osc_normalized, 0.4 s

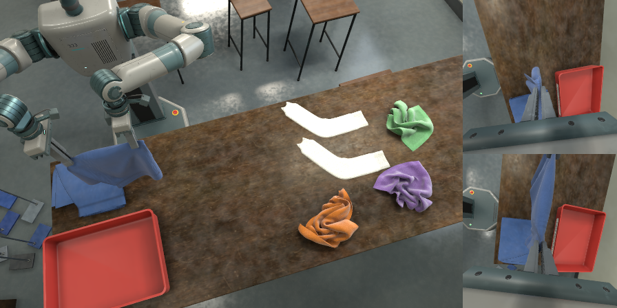R 648 -103 336, 17 9 -98, 98 0 17, 7. L 648 119 337, 17 -8 -98, 98 0 17, 7. Base. Camera 1174 350 1238, -40 8 -91, 27 96 -4

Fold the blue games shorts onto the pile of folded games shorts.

[0.000, -0.012, -0.001, 0.000, 0.000, 0.000, 0.93, 0.000, -0.012, 0.001, 0.000, 0.000, 0.000, 0.92, -0.276, -0.648, 0.002]
